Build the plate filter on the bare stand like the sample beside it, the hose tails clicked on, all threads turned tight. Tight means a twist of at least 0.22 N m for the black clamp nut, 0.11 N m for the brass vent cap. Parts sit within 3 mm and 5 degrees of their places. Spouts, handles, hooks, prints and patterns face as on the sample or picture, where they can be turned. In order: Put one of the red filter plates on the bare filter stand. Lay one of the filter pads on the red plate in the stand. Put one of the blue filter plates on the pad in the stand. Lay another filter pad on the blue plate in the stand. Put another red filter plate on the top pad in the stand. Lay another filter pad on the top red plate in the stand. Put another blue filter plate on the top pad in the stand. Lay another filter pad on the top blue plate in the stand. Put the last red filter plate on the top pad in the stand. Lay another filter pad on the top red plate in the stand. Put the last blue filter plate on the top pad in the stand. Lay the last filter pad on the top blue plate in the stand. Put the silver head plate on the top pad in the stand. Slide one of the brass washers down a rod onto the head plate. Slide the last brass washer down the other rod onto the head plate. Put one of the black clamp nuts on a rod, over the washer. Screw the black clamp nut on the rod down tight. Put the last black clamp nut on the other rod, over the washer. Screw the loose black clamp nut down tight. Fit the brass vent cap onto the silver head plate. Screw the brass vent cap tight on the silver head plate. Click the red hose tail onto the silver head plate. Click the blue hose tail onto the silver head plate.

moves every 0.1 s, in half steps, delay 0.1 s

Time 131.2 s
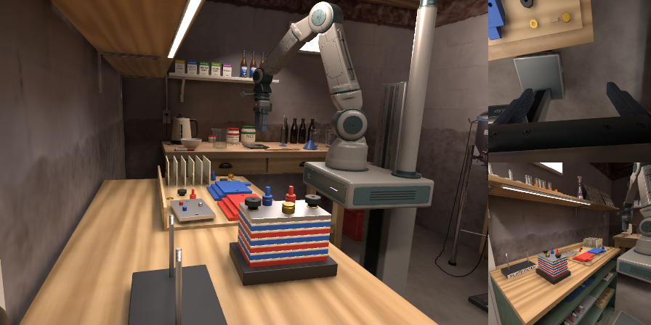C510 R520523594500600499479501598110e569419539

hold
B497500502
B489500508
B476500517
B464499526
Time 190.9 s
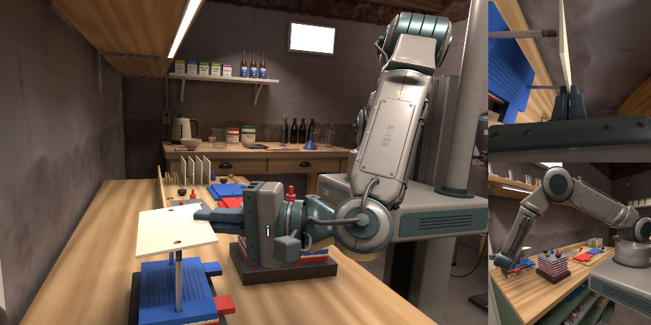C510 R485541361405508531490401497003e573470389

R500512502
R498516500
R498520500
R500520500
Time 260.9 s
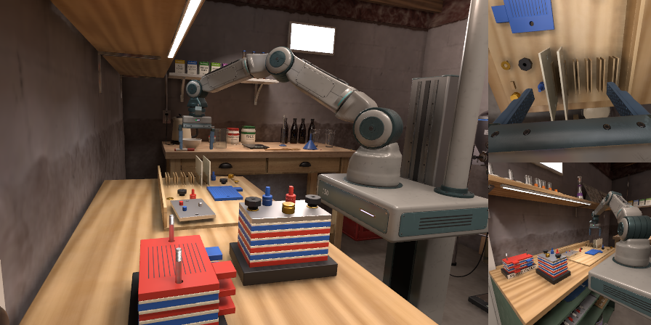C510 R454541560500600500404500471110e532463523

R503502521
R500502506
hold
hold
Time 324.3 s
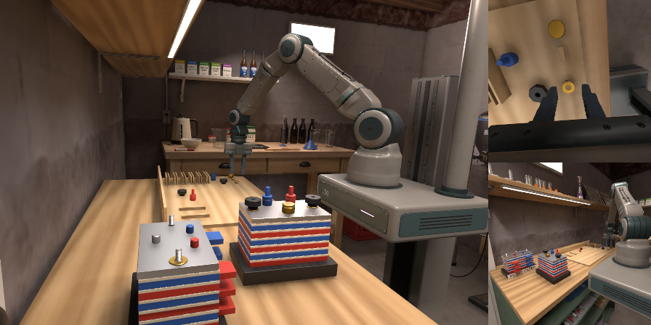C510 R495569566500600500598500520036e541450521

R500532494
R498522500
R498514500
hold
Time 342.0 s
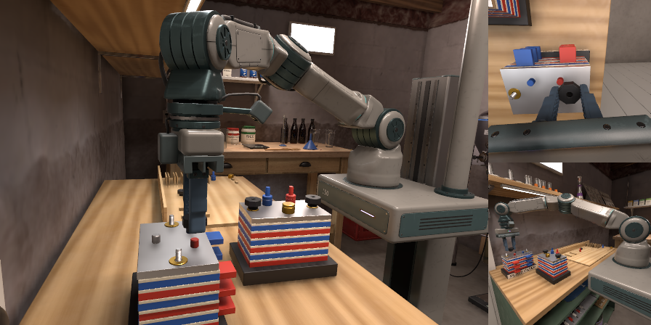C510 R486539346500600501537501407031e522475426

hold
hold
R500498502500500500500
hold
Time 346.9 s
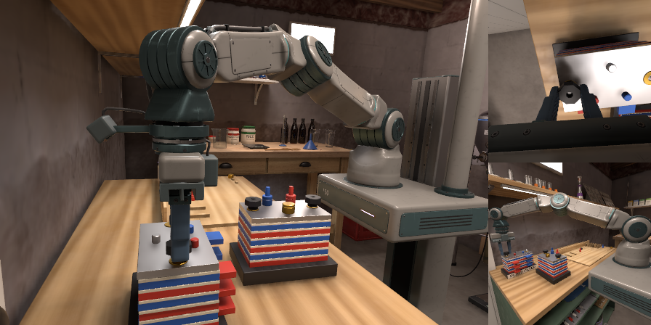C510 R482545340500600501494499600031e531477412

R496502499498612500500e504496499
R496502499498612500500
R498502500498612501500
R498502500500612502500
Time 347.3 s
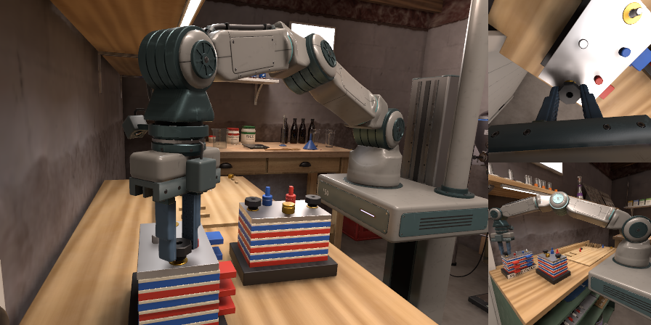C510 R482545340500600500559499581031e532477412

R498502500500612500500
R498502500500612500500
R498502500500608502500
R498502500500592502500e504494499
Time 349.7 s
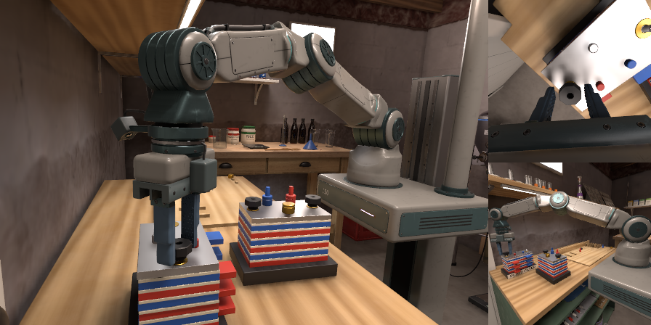C510 R482546340500600500524500597044e531477413

R502500500500384502500
R502500500500384502500
R500500500502386500500
R500500500502386500500
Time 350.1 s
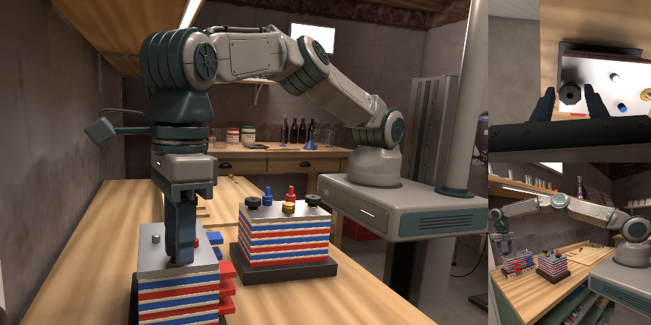C510 R482545340500600499445500584044e529477415

R500500500500384500500
R500498502500384500500e487512511
R500500502500384500500
R500502500500384500500
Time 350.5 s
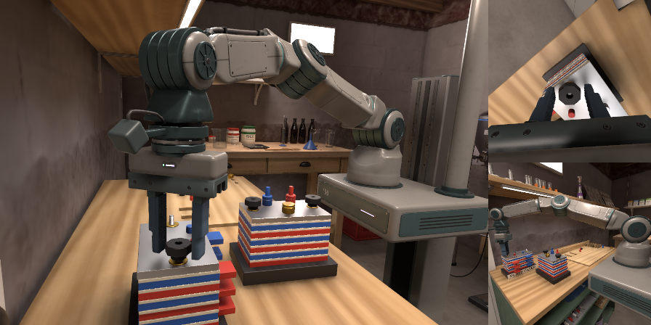C510 R482545340500600500402500517044e527479415

R500500500500384500500
R502498500500384502500
R500500500500384502500
R500500500500384500500
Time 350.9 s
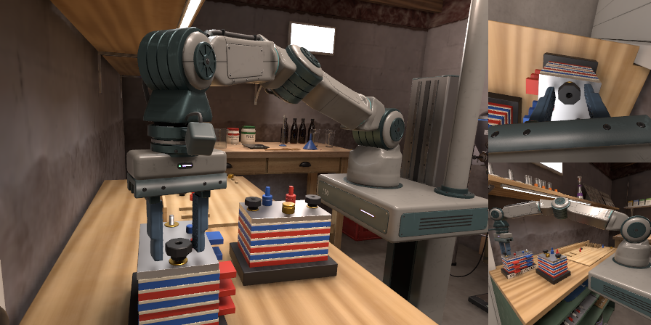C510 R482546340500600500420500440044e526481417

R500500500500384500500
R500500500500384500500
R501500502500388500500e490512506
R500500502500408500500
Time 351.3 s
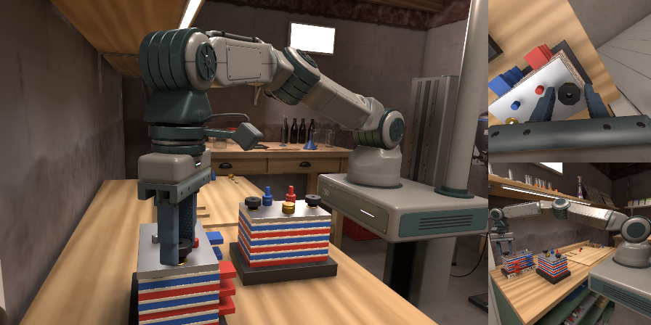C510 R482546340500600500490500401044e525482417

R500500500500432502500
R500500498500462502500
R500500500500484500500
hold
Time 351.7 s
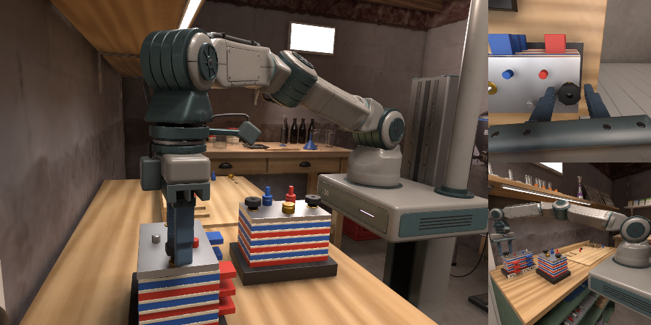C510 R482545340499600500540500408044e524484418

hold
R502500500500520500475
R500500500500544500500
R500498500500574500500
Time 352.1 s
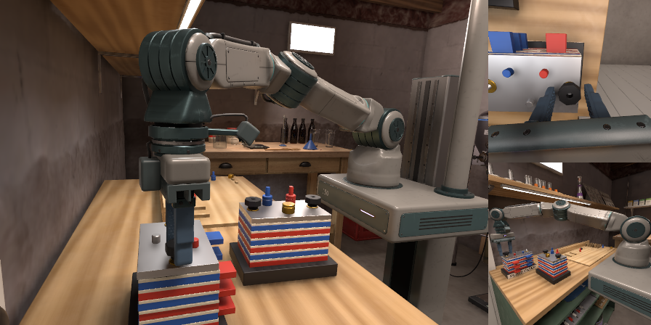C510 R482546340500600500533500406031e524484418

R500498500500596500500
R500498500500608500500
R500498500500612500500
R500498500500612500500e502496499
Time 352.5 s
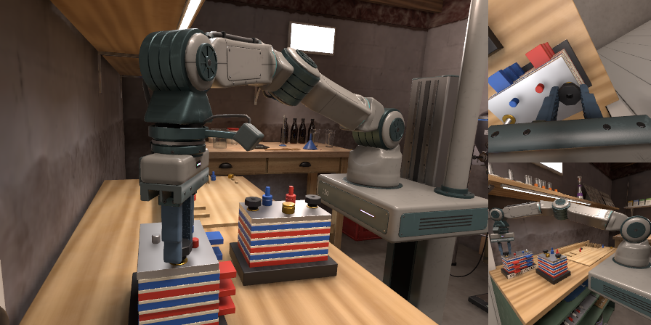C510 R482546340500600500476500403031e525482417

R500498500500612500500
R500498500500612500500
R500498500500612500500
R500498500500610500500
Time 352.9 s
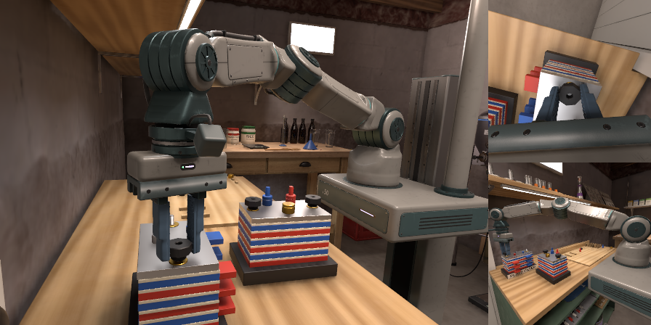C510 R482546340500600500414500449031e526481416

R500498500500610500500
R500498500498612500500
R500498500498612500500
R500498500498612500500e505494497
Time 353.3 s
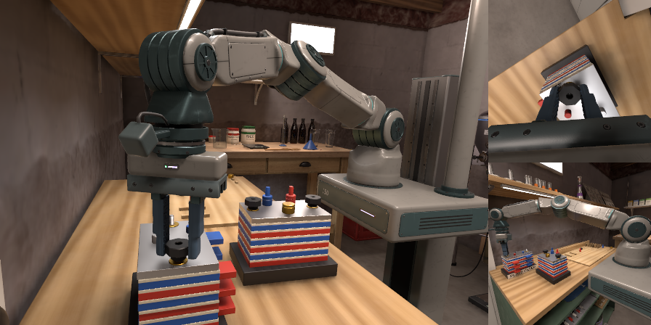C510 R482546340500600500403500524031e528479415

R500498500498612500500
R500498500498612500500
R500498500498610500500
R500496500498610500500
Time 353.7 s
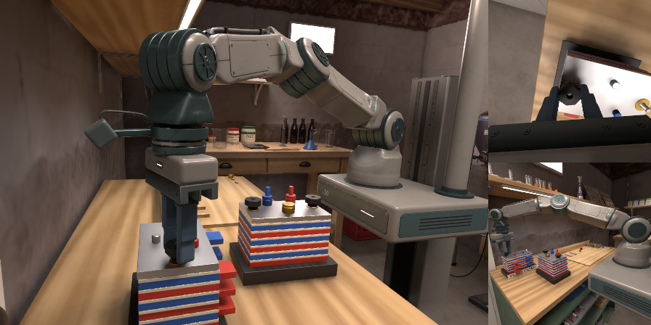C510 R482546340500600501458499591031e530478413

R500496500498612500500
R500496500498612500500e504494499
R500496500498612500500
R500496500498610500500
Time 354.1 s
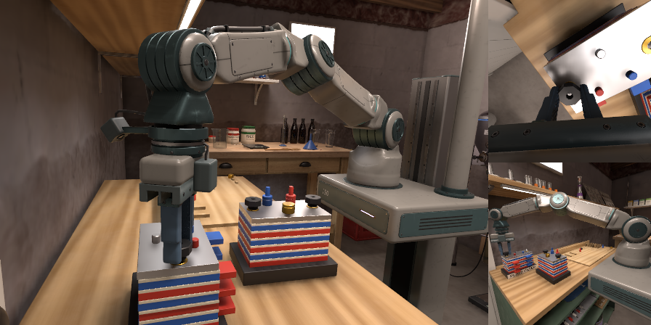C510 R482546340500600501534499594031e531477412

R500496498498610501500
R500496498500612502500
R500496498500612502500
R500496500500612502500
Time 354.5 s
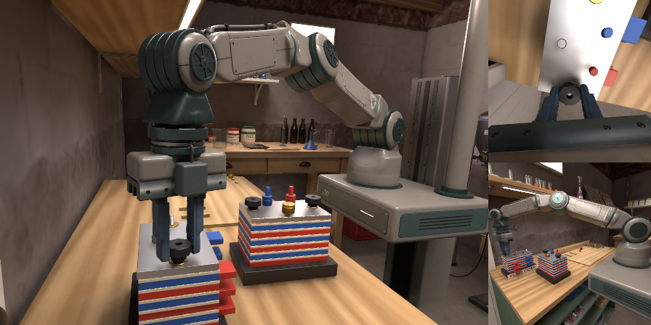C510 R482546340500600500586499551031e533476411

R500496500500608502500e505492497
R500496500500590502500
R500496500500568502500
R500496500500538502500
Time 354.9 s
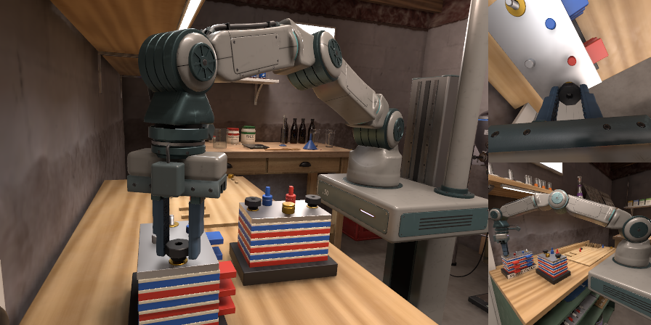C510 R482546340500600500598500480031e534475410

hold
R500496498500502500500
hold
hold
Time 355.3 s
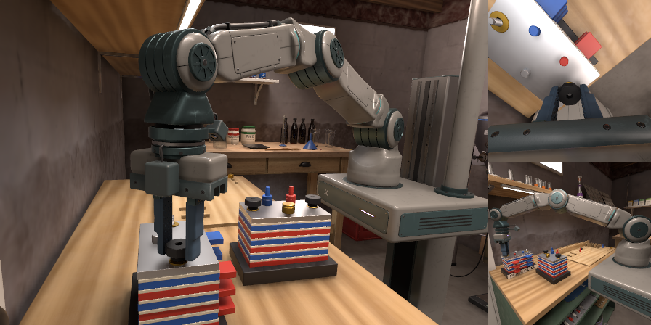C510 R482546340500600500593500463031e535475410

R500500500
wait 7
R500500500500498500513
R500498500500490500500
R500496500500478502500
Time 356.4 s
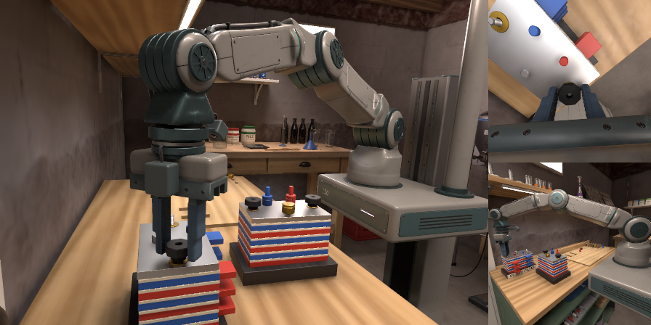C510 R482546340500600500593500464044e535475410

R500496500500456502500
R500498500500432500500
R500500500500408500500
R500500500500394500500
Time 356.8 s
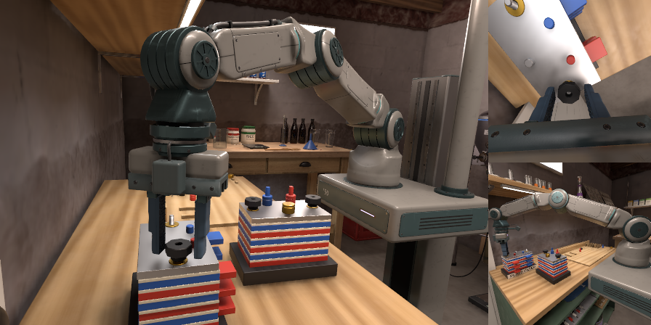C510 R482545340500600500600500493044e534475410

R500500500500386500500
R500500502500384500500
R500500502500384500500
R500500500500384500500
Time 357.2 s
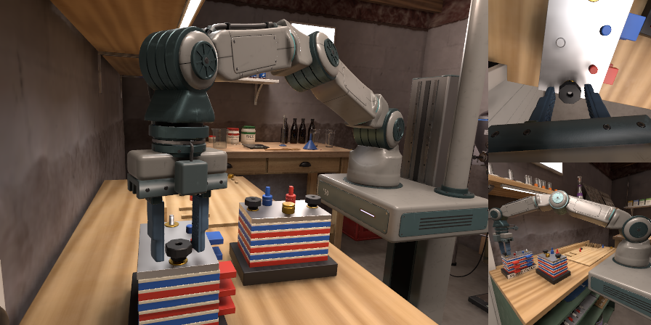C510 R482546340500600500576500565044e533476412

R500500500502384500500e485514509
R500502500502384500500
R500500502500384500500
R500500500500384500500
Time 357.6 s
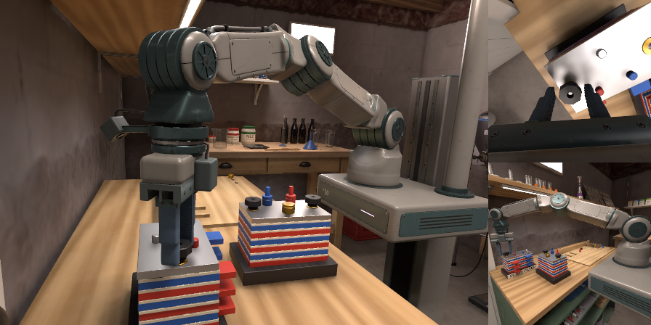C510 R482546340500600500504500600044e530477413

R500500500500384500500
R500500500500384500500
R501500502500384500500
R502498500500384500500
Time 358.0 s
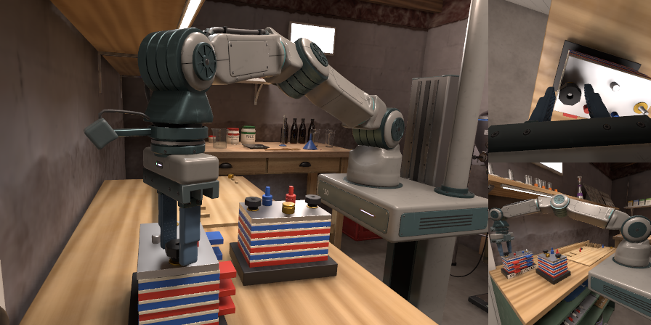C510 R482546340500600500430500571044e528479414

R500500500500384500500
R500500500500384500500e490512508
R500500500500384500500
R500500500500384500500
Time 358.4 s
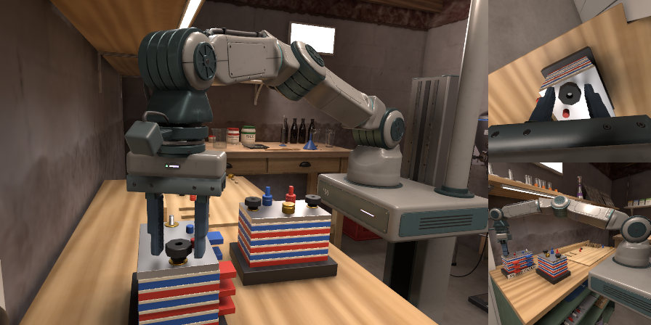C510 R482546340500600500400500497044e527480416

R500500500500384502500
R500500500500384502500
R500498502500384500500
R500500500500384500500
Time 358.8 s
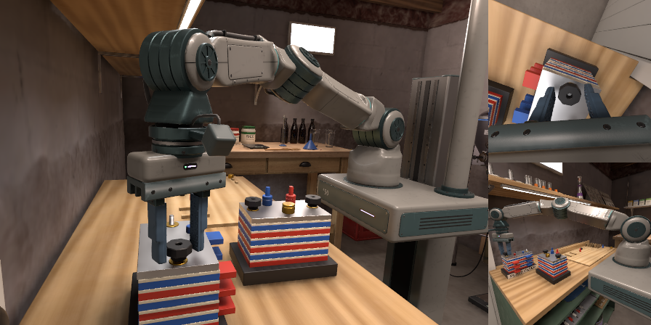C510 R482546340500600500434500425044e526481417

R500502500500384500500e492512506
R500500500500388500500
R500498502500408500500
R500498500500430500500
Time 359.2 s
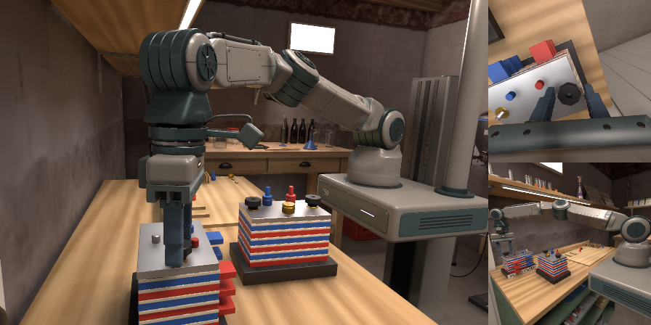C510 R482546340500600500510500400044e524483417

R500500500500462500500
R500500500500486500500
R502500500
hold
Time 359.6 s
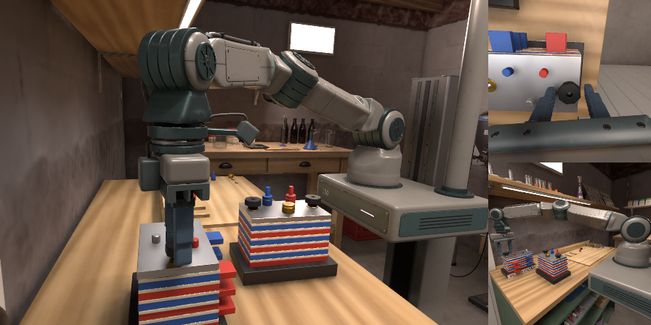C510 R482546340500600500541500409044e524484417

R500500500500504500475
R500500500500520500500
R500500500498542500500
R500500500498572500500
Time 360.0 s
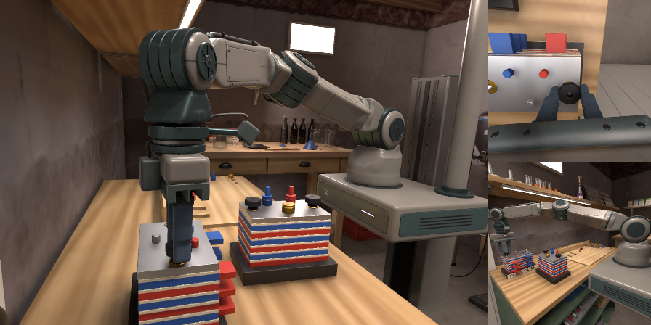C510 R482545340500600501536501407031e524484417

R500500500500596500500e502498499
R500500500500608500500
R500500500500610500500
R500500500500612500500
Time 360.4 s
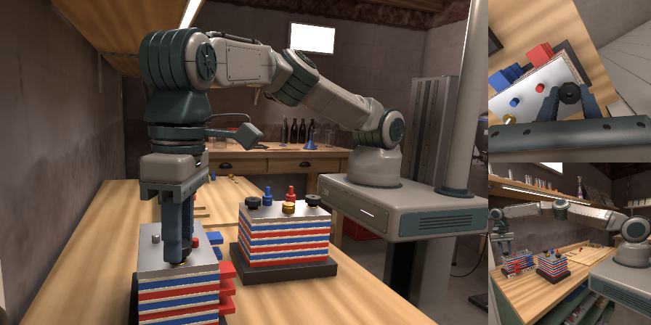C510 R482546340500600500476500403031e525483417

R500500500500612500500
R500500500500612500500
R500500500500610500500e503496497
R500500500500610500500
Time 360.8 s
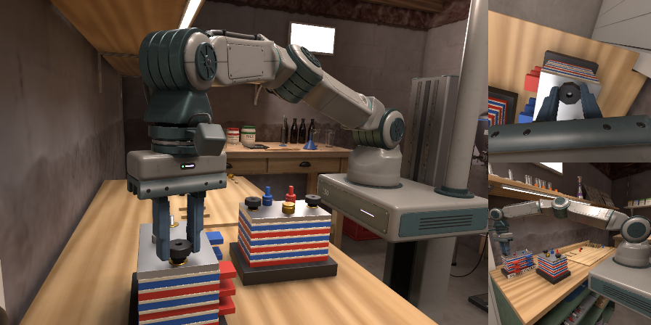C510 R482546340500600500414500448031e526481416

R500500498500612500500
R500500498500612500500
R500498498500612500500
R500498500500612500500
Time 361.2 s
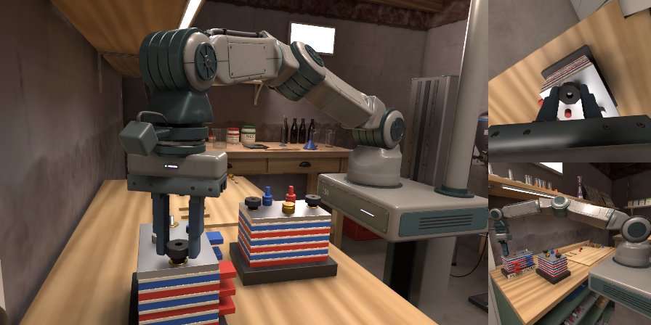C510 R482546340500600500403500524031e527480415

R500498500500612500500
R500498500500610500500
R500498498498610500500e505496497
R500498498498612500500
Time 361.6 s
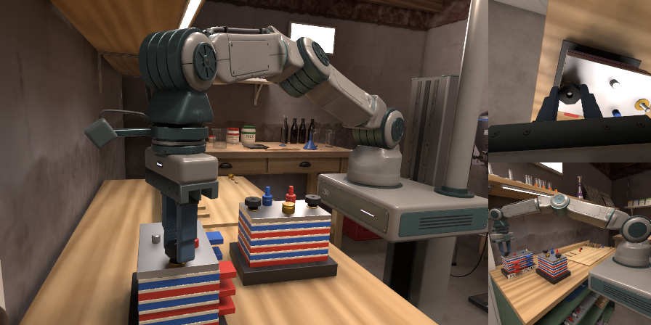C510 R482546340500600501449500586031e529478414

R500498498500612500500
R500498498498612500500
R500498498498612500500
R500498498500610500500
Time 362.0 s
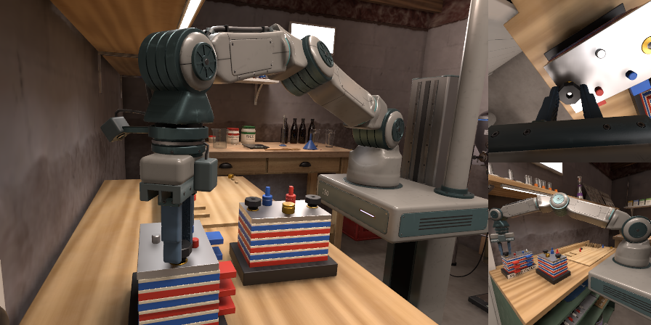C510 R482546340500600500525500597031e531477413

R500498498500610500500
R500498498500612500500e507496498
R500498498500612500500
R500498498500612500500
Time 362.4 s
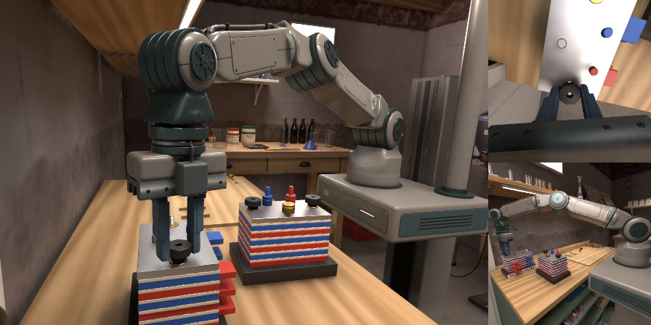C510 R482546340500600500586500551031e533476411

R500498498500608500500
R500498498500590500500
R500496498500568502500
R500496498500538502500
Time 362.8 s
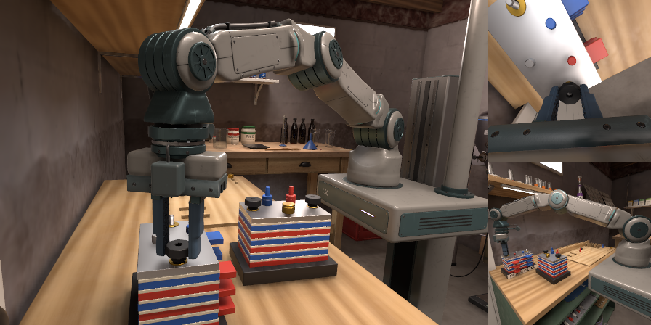C510 R482546340500600500598500480031e535475410

hold
hold
hold
R500496498500490500513
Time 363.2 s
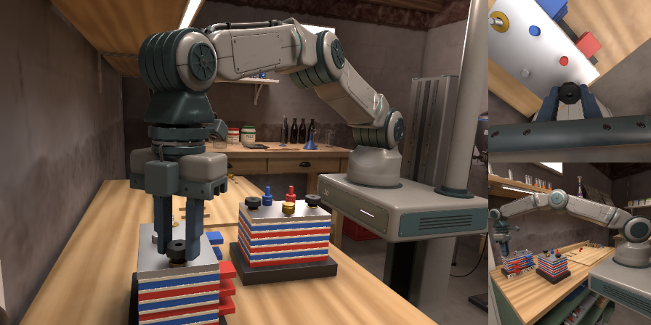C510 R482546340500600500593500464031e535475409

R500496498500476500500
R500498500500454502500
R498502501500432502500
R497500503500408500500
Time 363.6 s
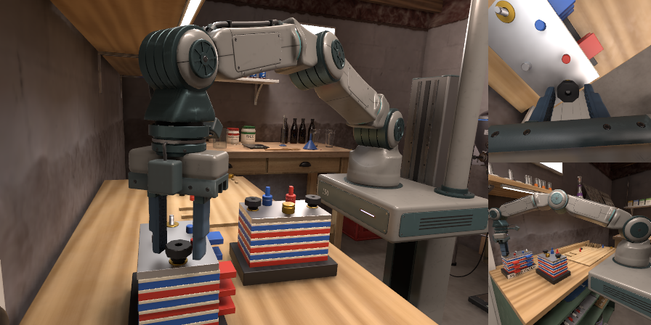C510 R483545340500600500598500479044e535475409

R500500502500392500500
R500500500500386500500e486506513
R502500500500384500500
R500500502500384500500
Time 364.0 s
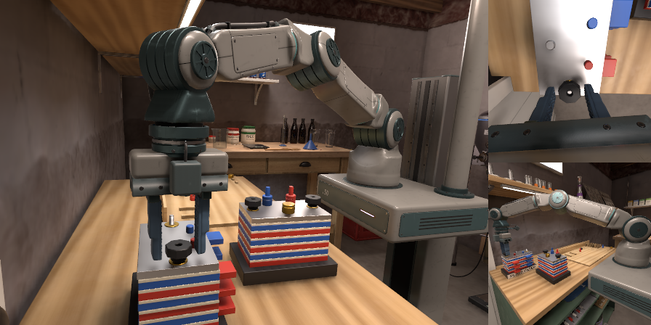C510 R483545340500600500587500549044e533475411

R502502500500382500500
R500500500500382500500
R500500502500382500500
R500500502500384502500
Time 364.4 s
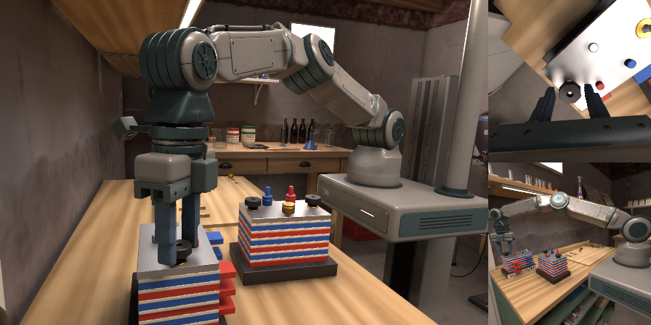C510 R482546340500600500513500599044e530477413

R500500500500384502500e487508509
R500498500500384500500
R500500500502384500500
R500500500500382500500
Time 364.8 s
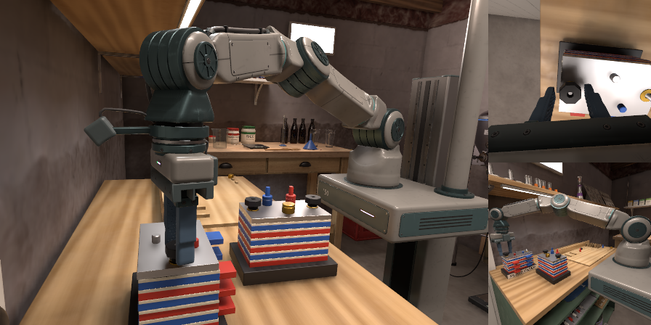C510 R482546340500600500444500583044e529478415

R502500500500382500500
R500500502500384500500
R500500500500384502500
R500500500500382502500e487510509
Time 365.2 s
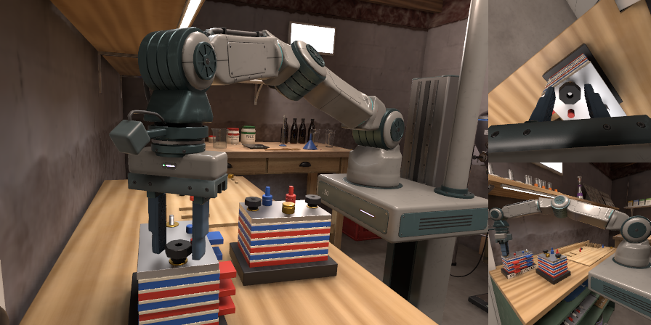C510 R482546340500600500401500515044e527480415

R500500500500382500500
R500500502500384500500
R500500500500388500500
R502500500500406502500
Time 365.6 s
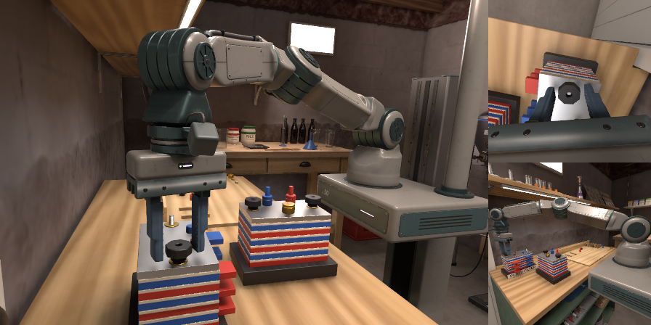C510 R482546340500600500422500437044e525482417

R500500500500430502500
R500498500500462500500
R500500502500486500500
hold
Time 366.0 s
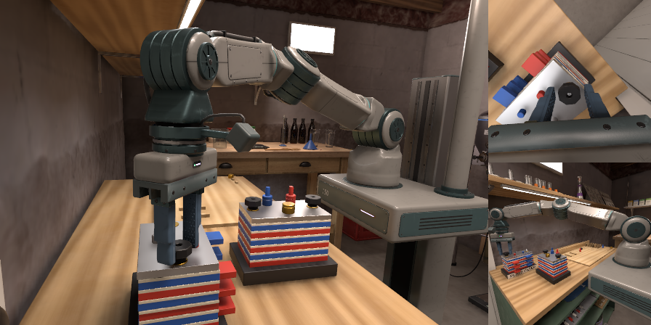C510 R482545340500600500463500407044e525482417

hold
hold
hold
R500500500500520500475
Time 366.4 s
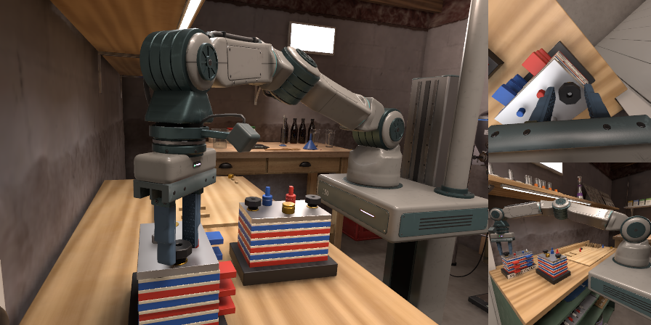C510 R482546340500600500464500407044e525482418

R500500500500542500500
R500498500500572500500
R500498500500596498500
R500498500500608498500e505498497
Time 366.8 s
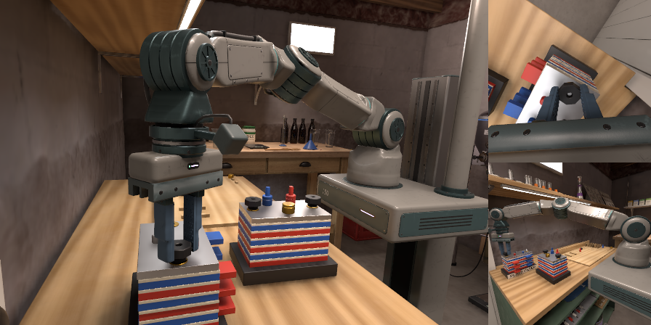C510 R482546340500600500426500432031e526481417

R500498500500610500500
R500498500500610500500
R500498500500610498500
R500498500500610498500
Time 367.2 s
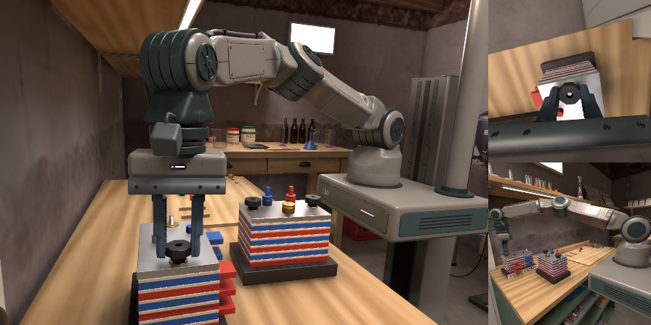C510 R482546340500600500400500504031e527480416

R500498500500610500500
R502498500500610500500e505496497
R502498500498610500500
R502498500498610500500
